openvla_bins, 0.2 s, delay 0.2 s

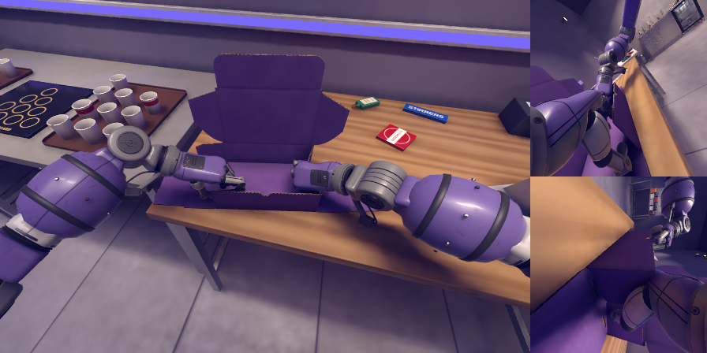R 102 -8 600, 1 -20 98, -100 0 1, 0, tips 16 37 122, 20 50 125, 5 47 125, -12 45 120. L -89 43 543, 34 54 77, -94 21 27, 30, tips 16 -16 107, 16 -78 107, 6 -44 74, -10 -40 66. Base. Head 0 49. Camera 474, 0 -65 -76

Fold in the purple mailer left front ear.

128 128 128 128 128 128 0 128 128 128 128 128 128 128 128 128 128 128 128 101 114 138 133 113 116 80 128 128 128 128 128 128 128 128 128 128 128 128 128 128 128 128 128
